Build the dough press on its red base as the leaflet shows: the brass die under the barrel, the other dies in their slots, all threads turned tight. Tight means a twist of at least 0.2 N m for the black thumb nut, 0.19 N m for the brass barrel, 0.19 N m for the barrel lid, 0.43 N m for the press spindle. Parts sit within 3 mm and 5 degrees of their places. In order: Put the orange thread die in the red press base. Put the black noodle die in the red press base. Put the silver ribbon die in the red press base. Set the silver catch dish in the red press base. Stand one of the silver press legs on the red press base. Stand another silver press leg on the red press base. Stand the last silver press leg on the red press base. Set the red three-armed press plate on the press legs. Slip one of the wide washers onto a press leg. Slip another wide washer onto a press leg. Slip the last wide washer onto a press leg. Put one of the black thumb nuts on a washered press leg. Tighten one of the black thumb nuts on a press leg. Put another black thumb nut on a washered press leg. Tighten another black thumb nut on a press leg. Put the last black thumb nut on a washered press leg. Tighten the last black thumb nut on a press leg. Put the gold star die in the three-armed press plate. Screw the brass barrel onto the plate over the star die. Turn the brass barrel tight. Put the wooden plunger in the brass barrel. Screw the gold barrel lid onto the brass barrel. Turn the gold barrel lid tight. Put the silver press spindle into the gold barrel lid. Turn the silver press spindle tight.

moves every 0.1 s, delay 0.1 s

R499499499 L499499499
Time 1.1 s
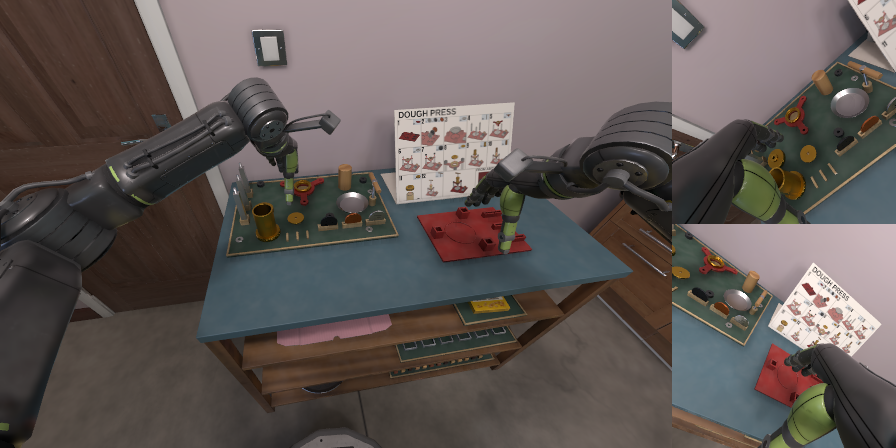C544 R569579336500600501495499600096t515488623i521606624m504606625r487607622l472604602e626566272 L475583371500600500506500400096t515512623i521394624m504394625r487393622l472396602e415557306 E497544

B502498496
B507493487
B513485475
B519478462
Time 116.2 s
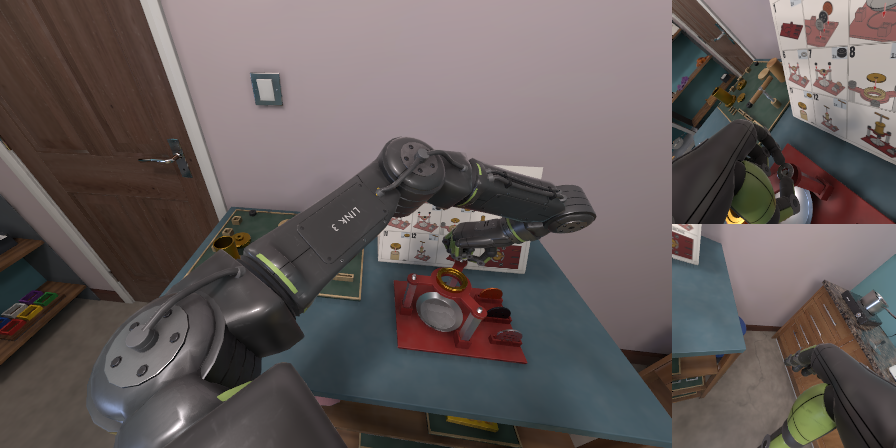C538 R625581236500600500578499563096t515488623i521606624m504606625r487607622l472604602e607568153 L574610357498600501584502446007t518469606i518437607m506455564r490457557l478459552e523543333 E551538

Lt499497499i500505498
hold
hold
Lt500499499i500502499
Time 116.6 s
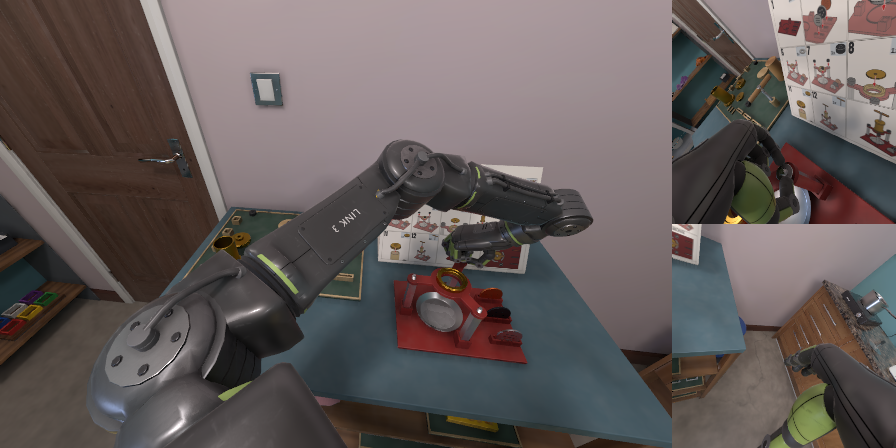C538 R625581236500600500578499563096t515488623i521606624m504606625r487607622l472604602e607568153 L574611357498600501584502446007t517469606i518438607m506455564r490457557l478459552e523544333 E551538

Lt501500500i501500500
Lt501502500i500498500
Lt500505501i500495500
Lt499505500i499495500m500500502r500501501l500501501
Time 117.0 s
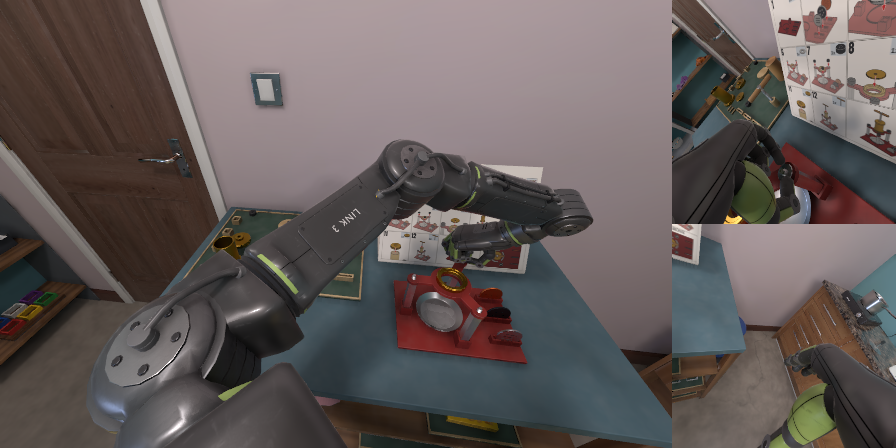C538 R625581236500600500578499563096t515488623i521606624m504606625r487607622l472604602e607568153 L574611357498600501584502446008t518470606i518437607m506455564r490457557l478459552e523544333 E551538

L498497500m500501505r500502503l501502503
L496487500i499498500m500500506r500503504l501503503
L492477501m500500506r500501506l501501505
L477473503500502500500m500500505r500500505e478476512
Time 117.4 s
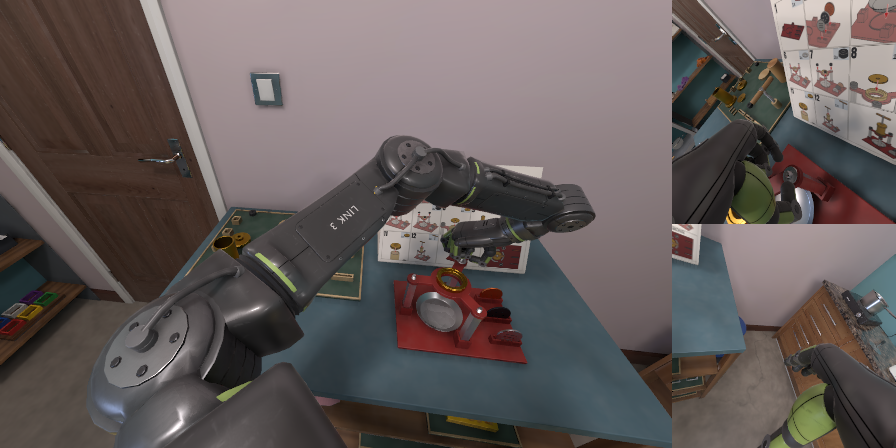C538 R625581236500600500578500563096t515488623i521606624m504606625r487607622l472604602e607568153 L573607357498600501584502446015t517474606i517432608m506456570r490460561l479461555e522543333 E551538

L461475505500504499500
L451480507500505499500r500500502l500500502
L448486508500505499500
L447490508500505499500r500500501
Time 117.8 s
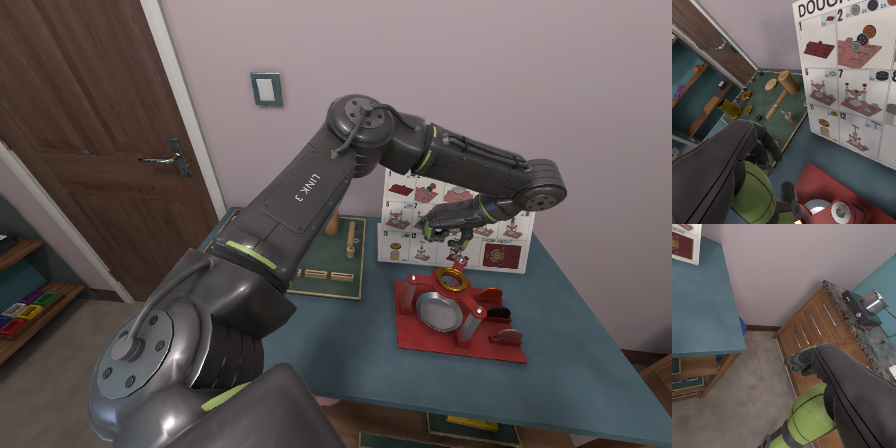C538 R625580236500600500578499563096t515488623i521606624m504606625r487607622l472604602e607568153 L556598360500600502580501441015t517474606i517432608m506456574r490460565l479461559e506532342 E551538

L447492508500506500500l500500501
L446493507500506500500e445494512
L446495507500506500500e443496508
L446496508500506499500e442502505
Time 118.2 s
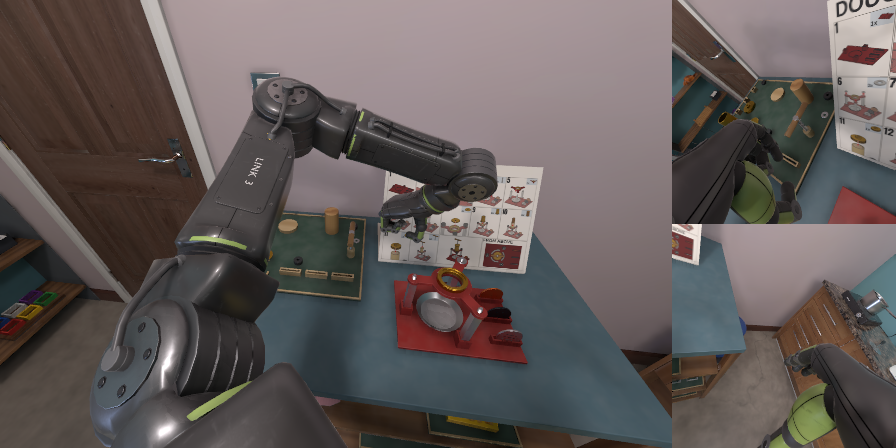C538 R625581236500600500578500563096t515488623i521606624m504606625r487607622l472604602e607568153 L533595363502600502575500434015t517474606i517432608m506456574r490460566l479461560e482528349 E551538

L447497508500506499500
L446498508500507500500
L446498507501507500500
L447499507501507499500
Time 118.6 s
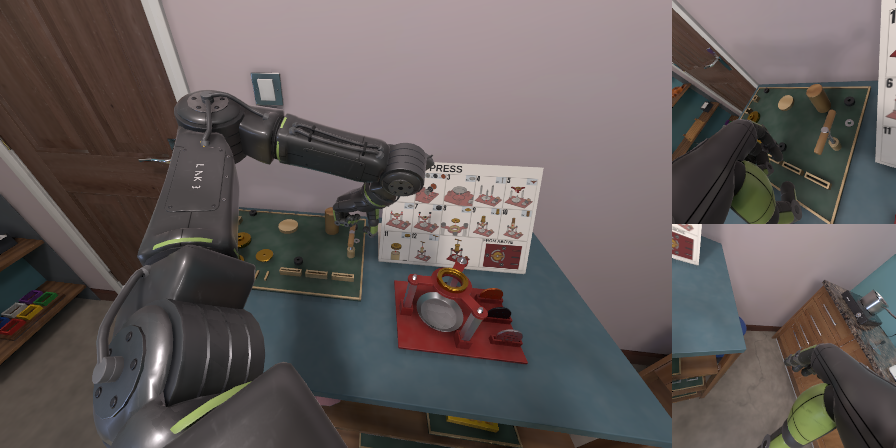C538 R625581236500600500578499563096t515488623i521606624m504606625r487607622l472604602e607568153 L510594367503600502567499426015t517474606i517432608m506456574r490460566l479461560e454532350 E551538

L448501507500507499500
L448502506500507499500
Re501500501 L447502506501507500500e448558470
L447503507502507500500e452552462
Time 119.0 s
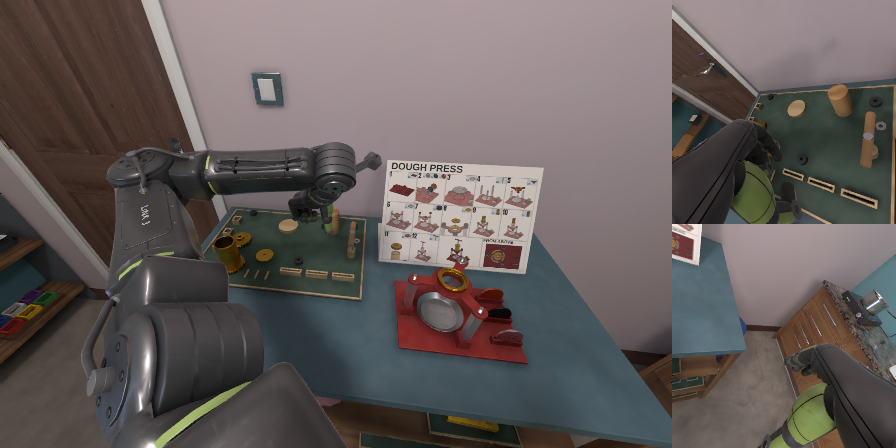C538 R625581236500600500578499563096t515488623i521606624m504606625r487607622l472604602e608568153 L488595370507600502558498419015t517474606i517432608m506456574r490460566l479461560e427551343 E551538

L446504507501506500500e457539456
L447505507501507499500e460525450
L447505507502507499500e465518447
L447506507502507500500e472518448
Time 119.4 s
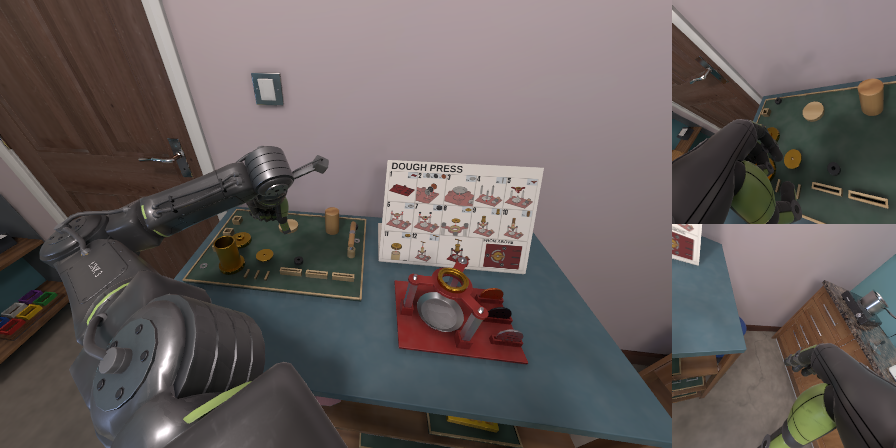C538 R626580236501600500578499563096t515488623i521606624m504606625r487607622l472604602e608568153 L464597373508600503549498413015t517474606i517432608m506456574r490460566l479461560e407569323 E551538

L449508507501507500500e478519450
L449510507501507499500e485518453
L450512507501507499500e490516457
L450514507502506500500e494513463
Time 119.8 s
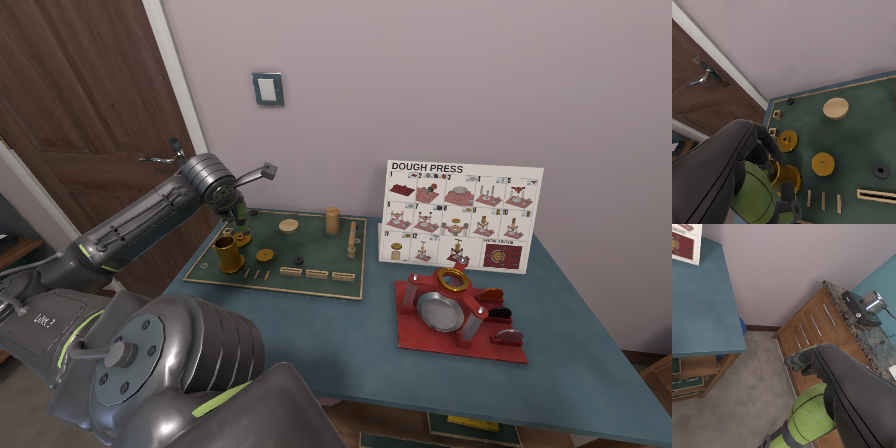C538 R626580236501600500578499563096t515488623i521606624m504606625r487607622l472604602e608568153 L441601377510599503540499408015t517474606i517432608m506456574r490460566l479461560e397577302 E551538

L451516507502506500500e496511467
L452520506501506499500e498510472
L454523506501506499500e500509478
L458529506501506499500e501509483
